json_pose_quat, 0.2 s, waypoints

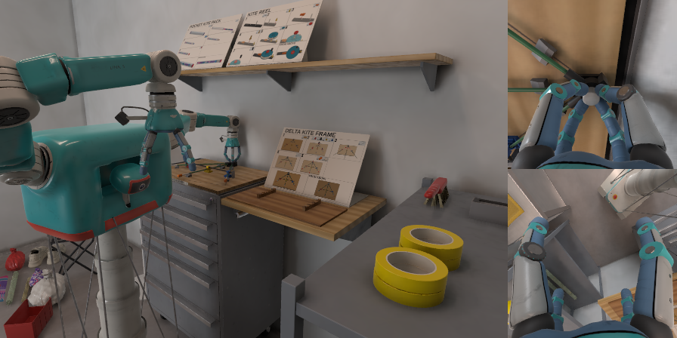R 394 -144 270, 0 0 -100, 0 100 0, 126, tips 0 -73 123, 72 0 123, 0 72 123, -72 0 123. L 14 830 58, 0 0 -100, -50 87 0, 16, tips 0 14 123, 16 0 122, 0 -16 123, -14 0 123. Base. Camera 891 -707 431, -42 87 -24, 90 44 0
{"right": {"position": [0.394, -0.144, 0.270], "rotation": [0.001, -0.002, -1.000, 0.000], "gripper": 0.126, "thumb": [0.000, -0.073, 0.123], "index": [0.072, 0.000, 0.123], "middle": [0.000, 0.072, 0.123], "ring": [-0.072, 0.000, 0.123]}, "left": {"position": [0.014, 0.830, 0.058], "rotation": [0.001, 0.256, -0.967, -0.002], "gripper": 0.016, "thumb": [0.000, 0.014, 0.123], "index": [0.016, 0.000, 0.122], "middle": [0.000, -0.016, 0.123], "ring": [-0.014, 0.000, 0.123]}, "base": [0.000, 0.000, 0.000]}

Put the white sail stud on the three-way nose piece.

{"right": {"position": [0.394, -0.143, 0.270], "rotation": [0.002, -0.001, -1.000, 0.000]}, "left": {"position": [0.014, 0.831, 0.057], "gripper": 0.018, "thumb": [0.000, 0.016, 0.123], "index": [0.017, 0.000, 0.123], "middle": [0.000, -0.017, 0.123], "ring": [-0.015, 0.000, 0.123]}}
